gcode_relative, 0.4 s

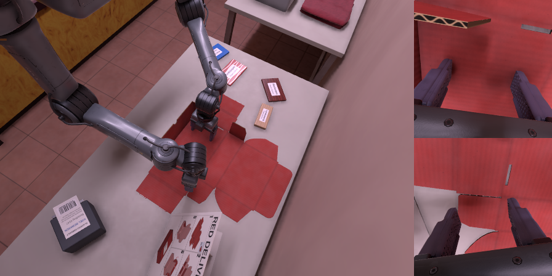R 434 -161 879, -1 4 -100, -29 96 4, 65. L 349 59 815, 0 0 -100, 100 -2 0, 81. Base. Camera 571 -433 1732, -18 45 -87, 85 51 9

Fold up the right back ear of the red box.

T1 G91 G1 X30.3 Y-14.5 Z-49.5 A0.7 B0.5 C-15.2 S64.6
T2 G91 G1 X0.0 Y0.0 Z0.0 A0.0 B0.0 C0.0 S79.5
